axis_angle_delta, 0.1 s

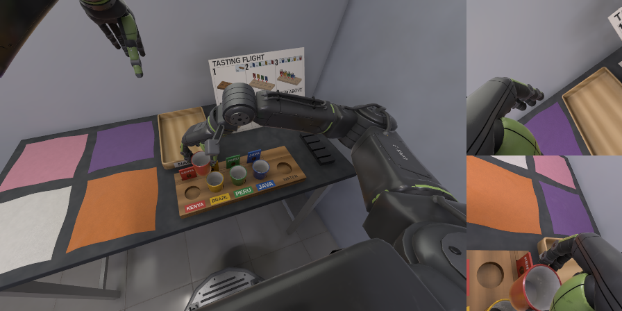R 429 -35 152, 0 0 -100, 59 81 0, 49, tips 15 14 124, 24 77 125, 7 77 125, -10 43 56, -22 42 50. L 588 52 372, 0 0 -100, -100 0 0, 96, tips 15 12 123, 21 -106 124, 4 -106 125, -13 -107 122, -28 -104 102. Base. Head -18 50. Camera 98 -25 552, 61 -20 -77, -31 -95 0

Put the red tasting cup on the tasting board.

right position: -1.3 3.3 -0.3; rotation: 0.05 0.11 0.99 0.5; gripper: 3.4; thumb: 0.0 1.2 -0.1; index: -0.1 -0.6 -0.1; middle: 0.0 -0.6 -0.1; ring: 0.0 0.0 0.0; little: 0.1 -0.1 0.1
left position: 0.0 0.0 0.0
base: 0.0 0.0 0.0
